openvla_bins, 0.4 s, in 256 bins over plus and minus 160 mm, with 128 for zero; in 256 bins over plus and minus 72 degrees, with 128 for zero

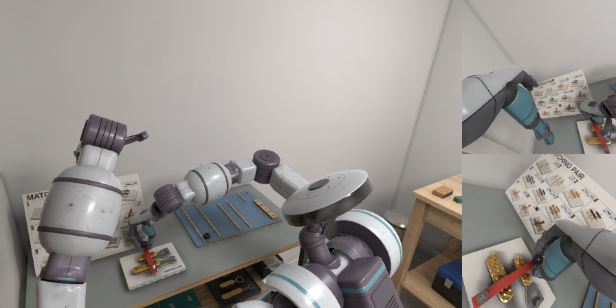R -339 343 1206, -3 91 41, -90 -21 39, 35, tips 21 30 153, 33 85 155, 9 86 154. L -381 69 896, -14 79 60, 70 51 -51, 119, tips 22 14 152, 30 -130 154, 6 -130 154. Base. Camera 884, 3 -92 -40

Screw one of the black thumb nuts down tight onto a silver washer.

128 128 128 130 74 104 75 128 128 128 128 128 128 128 128 128 128 128 128 128 128 128 255 128 128 128 128 128 128 128 128 128 128 128 128
